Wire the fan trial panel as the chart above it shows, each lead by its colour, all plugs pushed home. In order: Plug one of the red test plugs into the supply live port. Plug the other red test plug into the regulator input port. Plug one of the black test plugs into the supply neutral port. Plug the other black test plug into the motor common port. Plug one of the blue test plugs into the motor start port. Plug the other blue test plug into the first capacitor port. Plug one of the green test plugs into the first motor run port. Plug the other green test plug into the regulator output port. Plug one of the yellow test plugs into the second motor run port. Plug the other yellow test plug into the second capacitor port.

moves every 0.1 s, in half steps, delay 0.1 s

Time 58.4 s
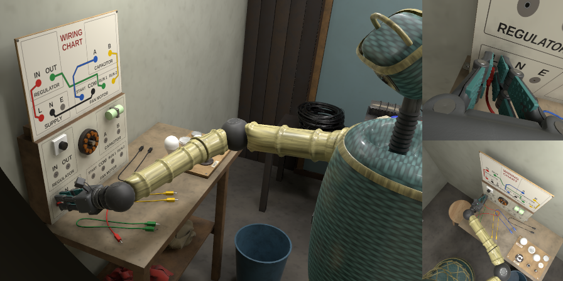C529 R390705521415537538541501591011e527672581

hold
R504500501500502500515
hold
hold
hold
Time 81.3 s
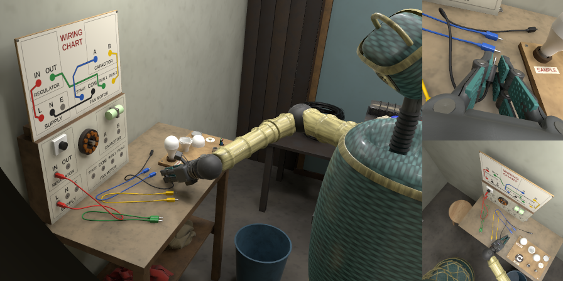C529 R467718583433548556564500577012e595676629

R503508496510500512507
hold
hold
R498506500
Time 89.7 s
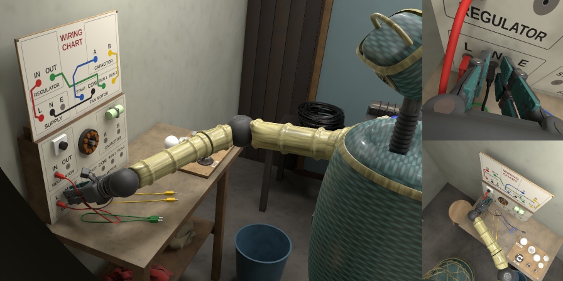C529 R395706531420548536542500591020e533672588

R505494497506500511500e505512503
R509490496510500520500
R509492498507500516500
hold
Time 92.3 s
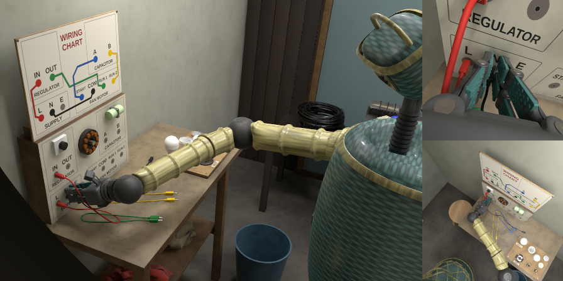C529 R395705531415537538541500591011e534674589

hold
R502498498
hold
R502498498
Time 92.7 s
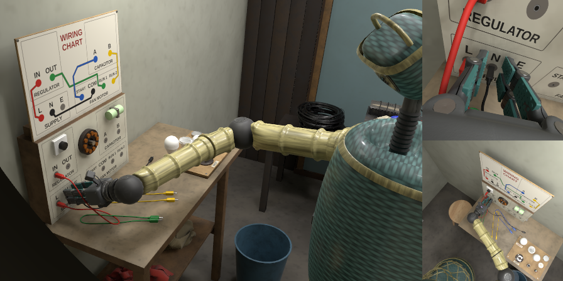C529 R395705531415537538541500591026e534674589

R522494490
R543486480
R561470471
R574456468500500500510e516490522
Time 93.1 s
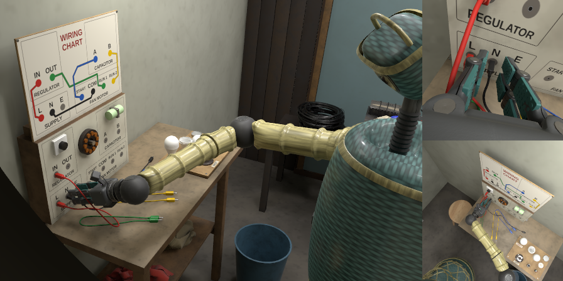C529 R402703528415537538541500591026e535674590

R576444466
R574440466
R572434467
R565436470
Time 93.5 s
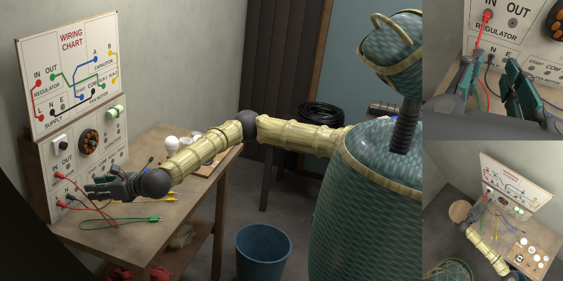C529 R419691520415537538541500591036e538670595

R549450477
R534468484
R516484493
hold
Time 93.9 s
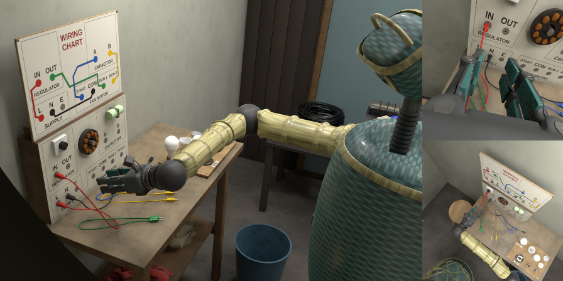C529 R429681516415537538541500591036e539665597

hold
hold
hold
hold
R500498498
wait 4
R499502506500502498500
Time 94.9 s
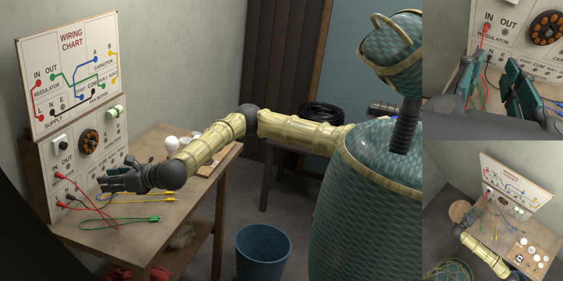C529 R429681516415537538541500591036e539664597

R499504514
R499506526501504496500e508478512
R498510540501506494500e509464514
R498510551500508492500e511454516
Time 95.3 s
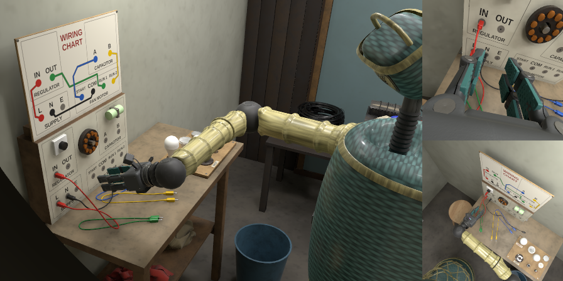C529 R428682520417539540543499590036e540662598

R498512561500512490500e513450519
R501510576500514490500e517442520
R503506586500516490500e525436527
R507502597498518489500
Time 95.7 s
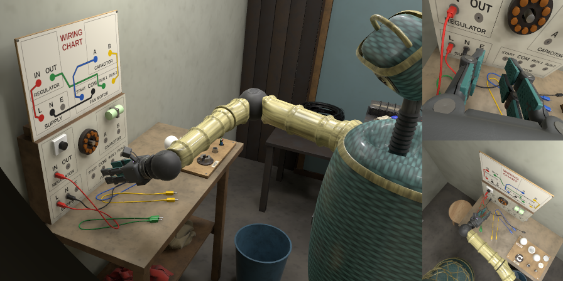C529 R428684535424544548551495586036e543651603

R512500606496522489500e532426525
R516500613496524489500e533408521
R521484620496526491500e540410522
R529484620494526491500e544426523
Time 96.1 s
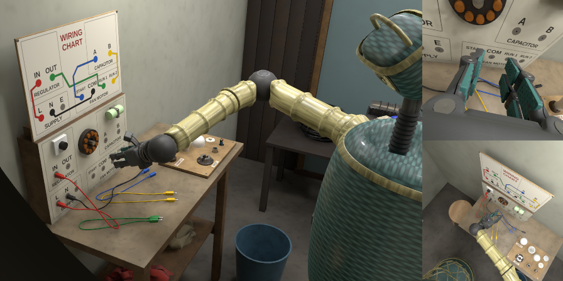C529 R431684559436551558564493576036e550636608

R530480624493528493500e547430521
R534478617491528494500e546434517
R539472612491528496500e548436516
R543470604492528498500e546440513
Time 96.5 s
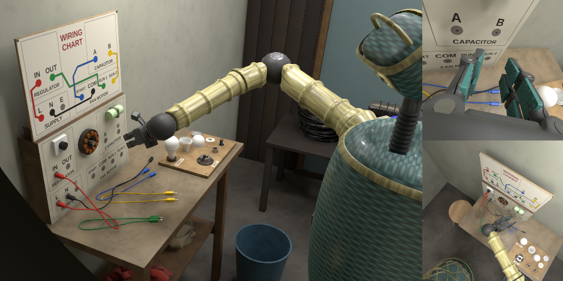C529 R438680586452557567578494562036e561620613

R540472596492526500500e539448508
R537474583492524500500e536454505
R535476570494522501500e534462505
R531476559496518501500e529470506
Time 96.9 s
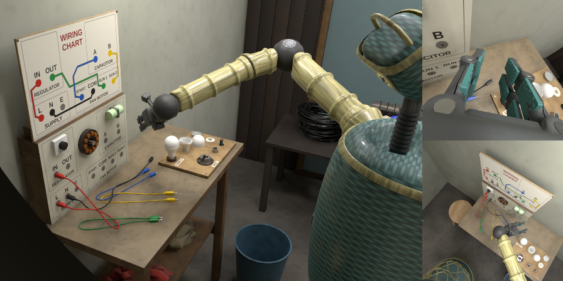C529 R447674606465561571589498546036e571609616

R524482543496514501500e524478505
R519488530496510501500e516482501
R511494516498506500500
R505496507
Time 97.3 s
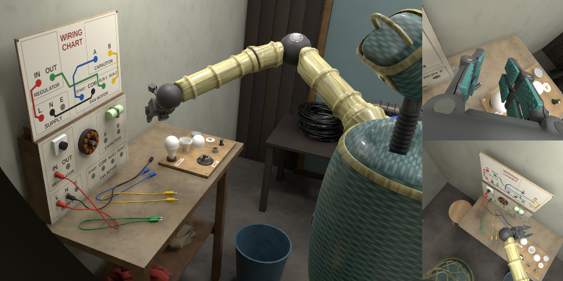C529 R452670615471563572593500538036e576603617

hold
hold
hold
R503522484493510496500
R508546471485520495500
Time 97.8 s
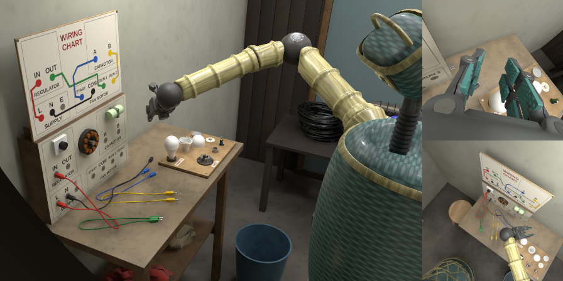C529 R452670616471563572593500537036e577603617

R506572458481528494500
R506590448482536497500
R493600444498540500500
R476600444516540501500
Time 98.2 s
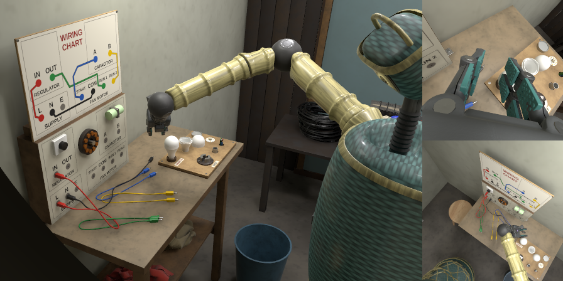C529 R454685608488573567599500517036e567609614

R460590455535536499500
R453578470547530497500
R460570498548524495500e384550394
R474564528542522494500e410534401
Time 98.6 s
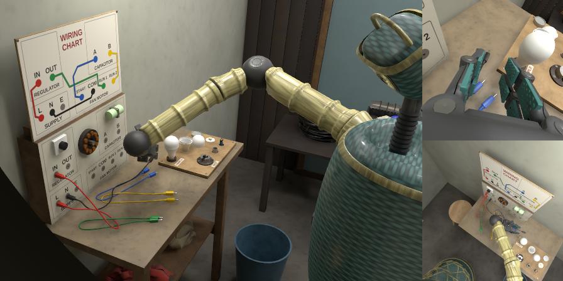C529 R446705598509556582599499490036e540622596

R491540543527516497500e448514435
R502520543e480502476
R506504530502502500500e500498500
R504500511
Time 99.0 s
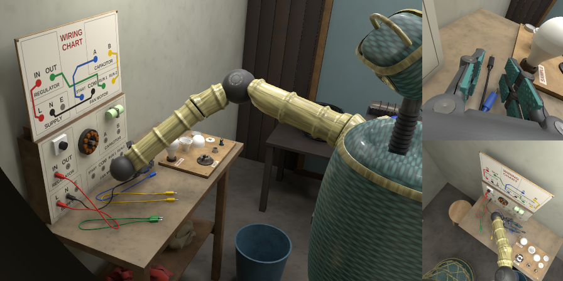C529 R443716606521538590597500477036e527627582

hold
hold
R504502513500502500490
R505508525500506500500
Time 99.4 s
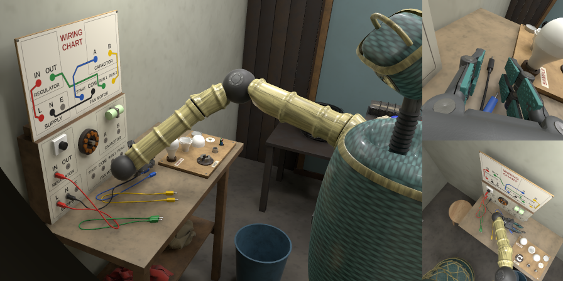C529 R444716607521538590597500477036e527627582

R504512531500508500500
R502512529
R504510521500502500500
R506506513
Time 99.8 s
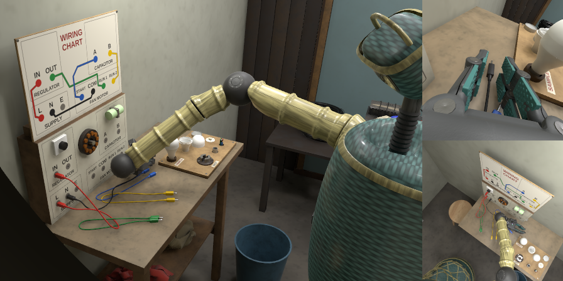C529 R444718613525538589596500473026e528630583

R503506507
hold
hold
R501506504500500498474
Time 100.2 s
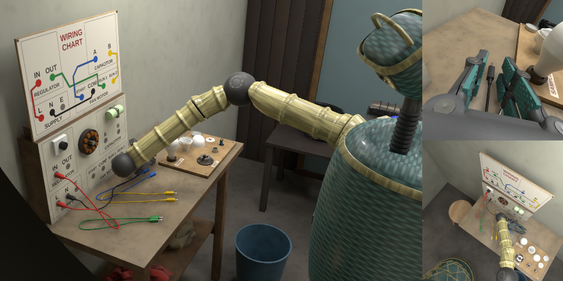C529 R445718615525538589596500473026e528630584

hold
hold
hold
hold
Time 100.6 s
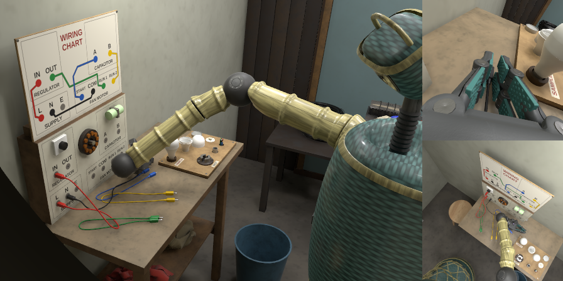C529 R445718615525537589596500473011e528630584

hold
R495496473498496500500
R487484444498490502500
R476460426495474505500
R474440426490460510500
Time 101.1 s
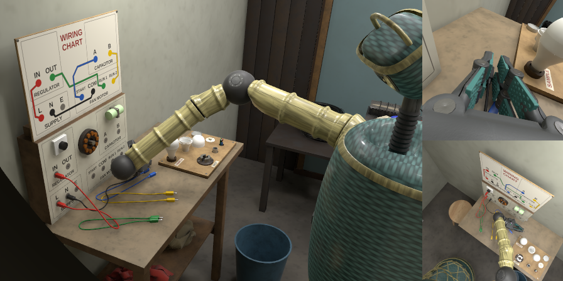C529 R442716607519538590598501479011e527628583

R474428444483448515500
R476428469478440516500
R478434475477434512500
R482444468482430509500
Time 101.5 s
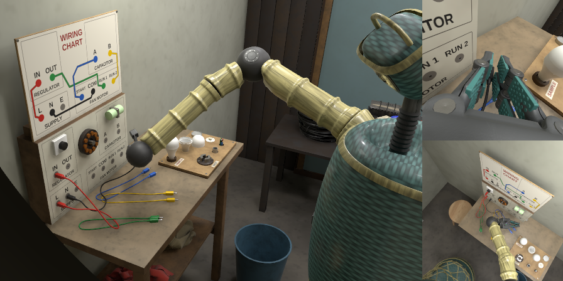C529 R437701597478549584598511519011e538609589

R486464446493430503500
R494490427506432499500
R501516414518438500500
R500534408524444503500
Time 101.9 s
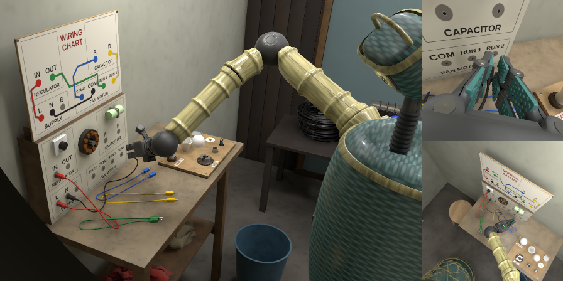C529 R434695583440549562576512564011e553599599

R487542420526448505500
R473540442523452507500
R464530477513464505500
R463516503504478501500
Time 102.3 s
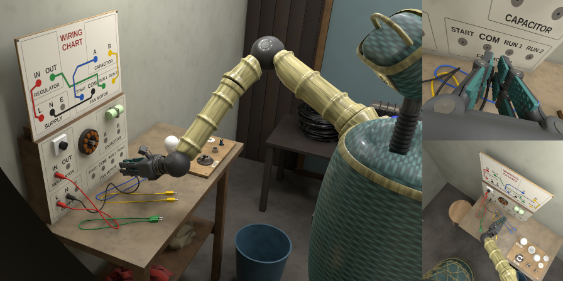C529 R431703568418537544548501588011e550602598

R476506509500488500500
hold
hold
hold
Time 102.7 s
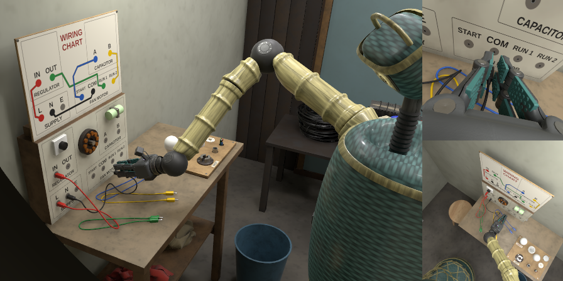C529 R427705570415537538541500591011e550605600

R500500502
hold
hold
R498500502
hold
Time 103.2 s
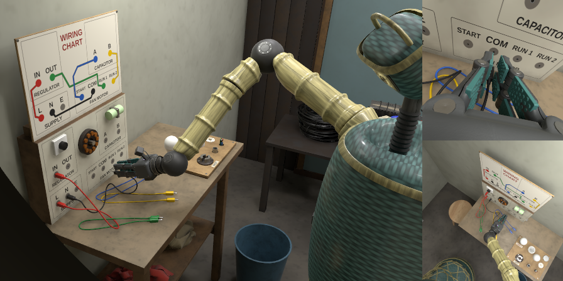C529 R427705570415537538541500591011e550605600

hold
hold
R487498504
R474496509502502500500e485498485
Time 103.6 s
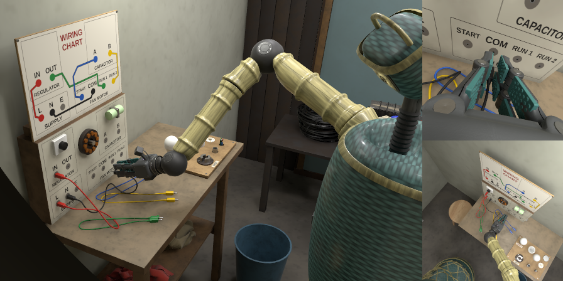C529 R426705570415537538541500591011e550606600

R467498510
R469498510
R478500510
R486502507
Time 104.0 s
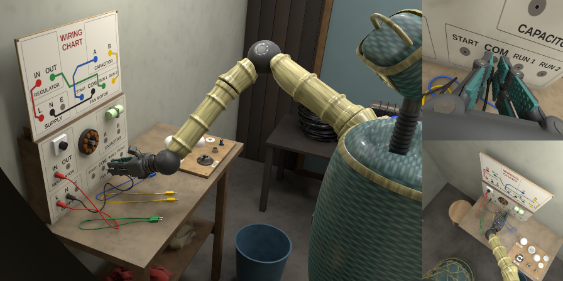C529 R420704572415536539542499591011e547606598

R491502504
R491500502
hold
hold
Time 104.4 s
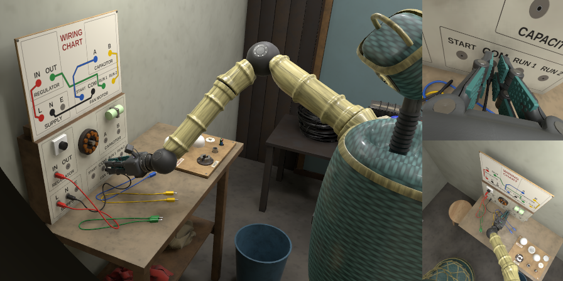C529 R417705574416537539542500591011e546607597

R491500504500498500500
R483502505
R478502508
R476500509
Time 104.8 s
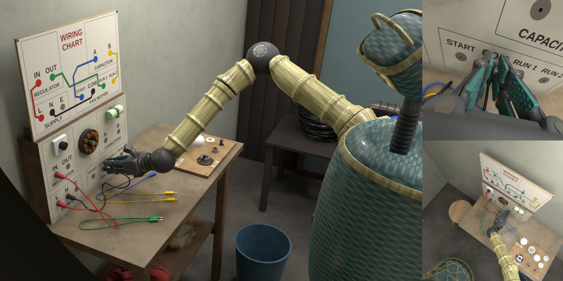C529 R416705574416537539541499591011e546607597

R475500511
R480500508
R485500505
R489500504
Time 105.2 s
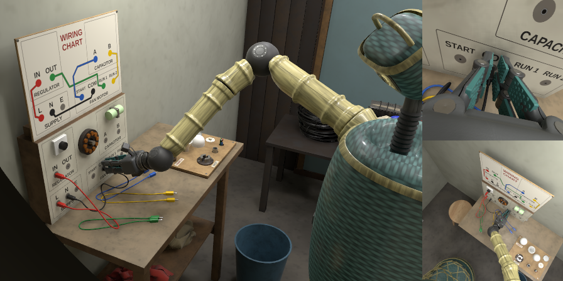C529 R415705575416539538541499591011e545607596

R496500499
R503500496
R504500499
hold
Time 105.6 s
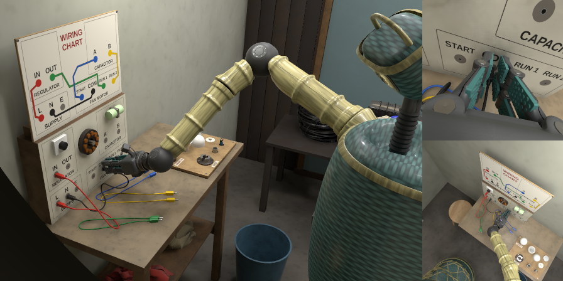C529 R415705575416537539541499591011e546608597

hold
R503500496500500500515
hold
hold
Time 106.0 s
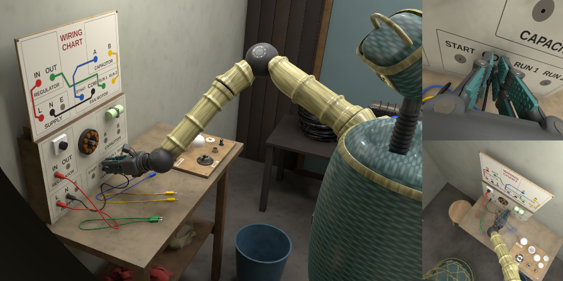C529 R415705575415537538541500591011e546608597

R502498500
R513494494500504500500e499486494
R538488483500512498500
R554472474498524491500e504466489
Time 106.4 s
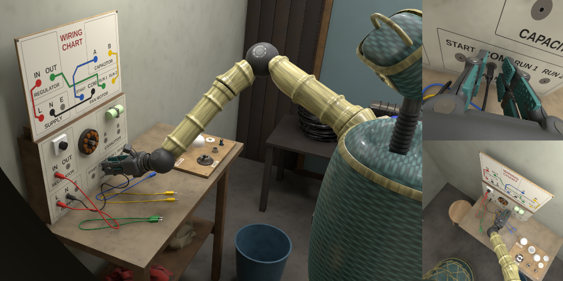C529 R417705574416537539542500591026e546607597

R560456477493540482500e499452473
R554448486489552473524e489440455
R540450494485558471500
R531458506487564475500
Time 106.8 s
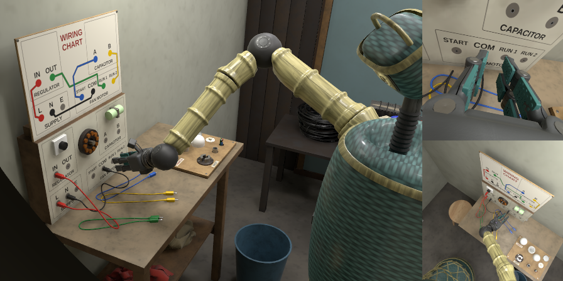C529 R429696570434548558564497576027e546597591

R530480524493570486500
R528502536500574498500
R524520543509572506500
R519532549519570508500
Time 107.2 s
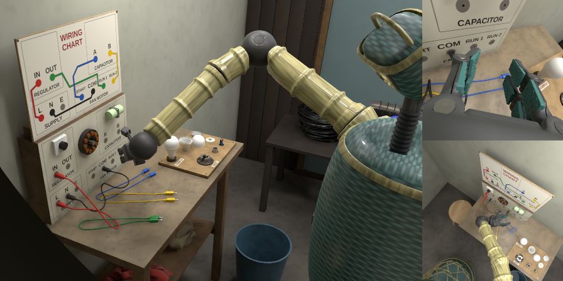C529 R435692575474557578593494536050e538596582

R516544552525568507500
R515552550526564505500e436578444
R515558546522558502500e437572435
R513558539518548502500e446564434
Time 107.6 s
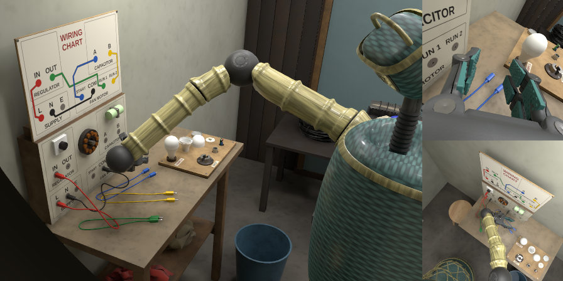C529 R439701586514544589599497486050e525610572

R509550526510532502500e461546449
R507538516504518501500e476526465
R505518507500508500500
R500504502500502500500
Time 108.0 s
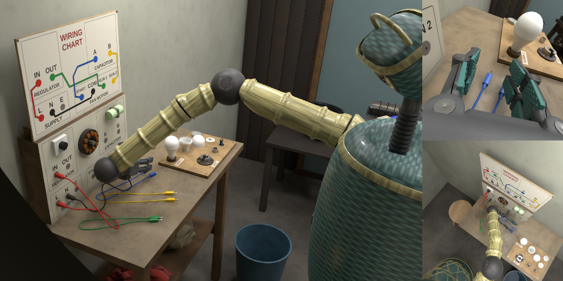C529 R441712593537537585592500460050e516620561

R500500500
hold
hold
hold
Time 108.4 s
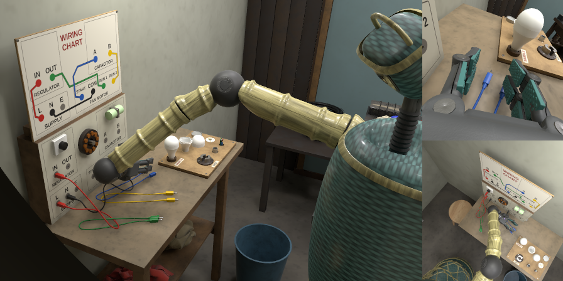C529 R442712593538537585591500459050e516621561

hold
R500498498
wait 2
R500500500
R500500500500500500479
R502508502500502500500
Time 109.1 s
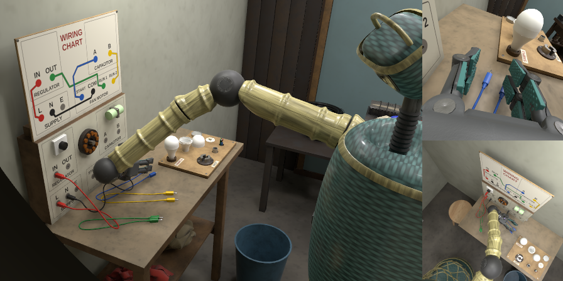C529 R442712593538537585591500459050e516621561

R501518506500504500500
R502526509
R502526509500502500500
R503520507
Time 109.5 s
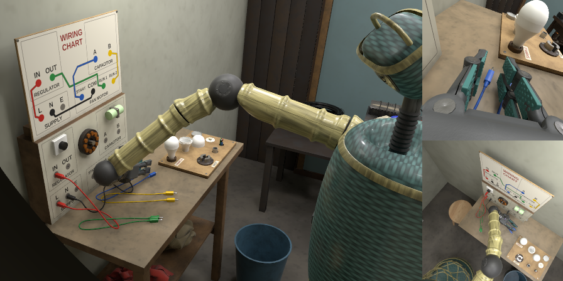C529 R442716594540538584590500457029e515624561

R503514505
R502508502
hold
hold
R502504502500500498471
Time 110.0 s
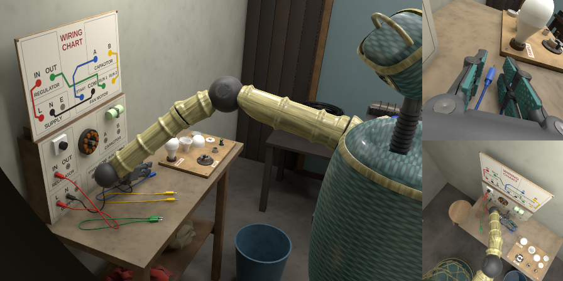C529 R442718595540538584590500457029e515626561

hold
hold
R500504500
hold
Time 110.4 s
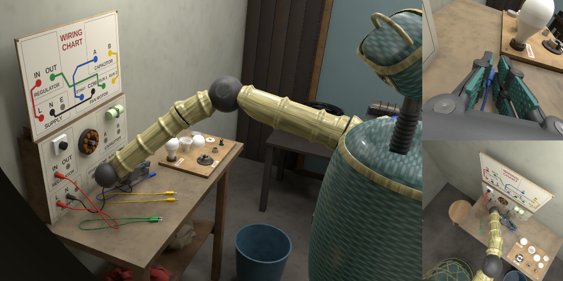C529 R442718595540538584590500457011e515626561

hold
R498478491500494500500
R493450482498482500500
R492424480494466501500
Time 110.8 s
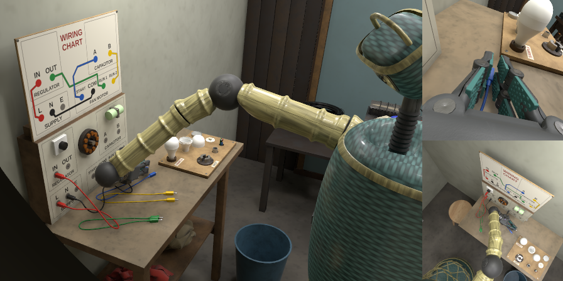C529 R442716594536538585592500461011e516624561

R495418483488450500500
R498420491484442499500
R497428493482438497500
R495434495481436494500
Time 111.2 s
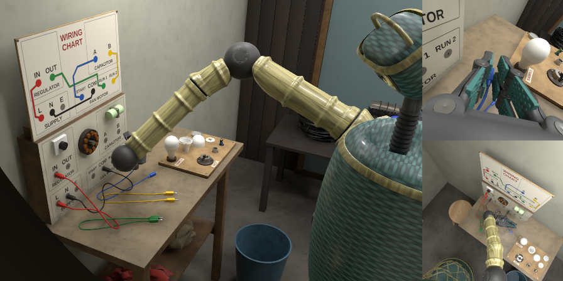C529 R441698591502545589600498499011e526600566

R496434497481436492500
R496438499484436491500
R496444497486434489500
R492450488490432490500
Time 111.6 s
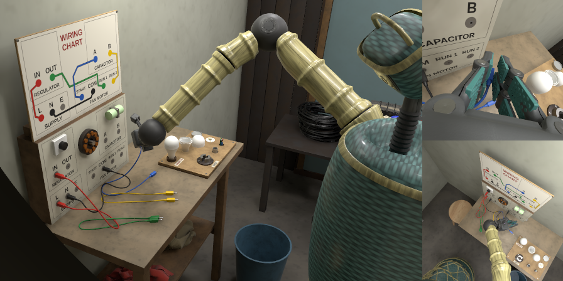C529 R439685590465557574588494546011e546580579

R488458477492432490500
R485482454497438495500
R479508433499446504500
R475542420504466513500
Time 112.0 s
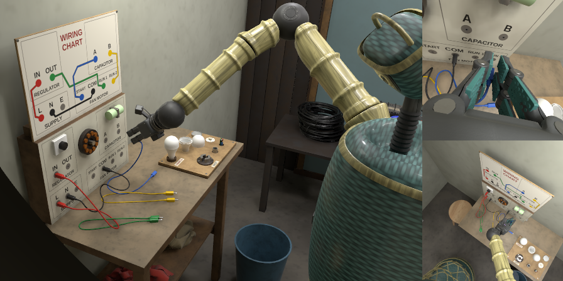C529 R437678582437561548556493582011e563573590

R474568415506486522500
R472582413507498526500
R467584420507502528500
R458578435505498525500
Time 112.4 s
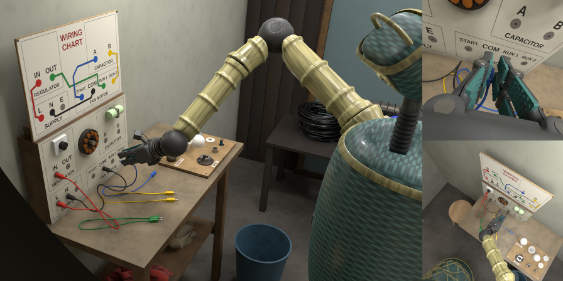C529 R431692563424549543548497588011e554586592

R450570453504494521500e432586481
R450546484504490513500e460556488
R456524504501488504500
R476506509500490502500
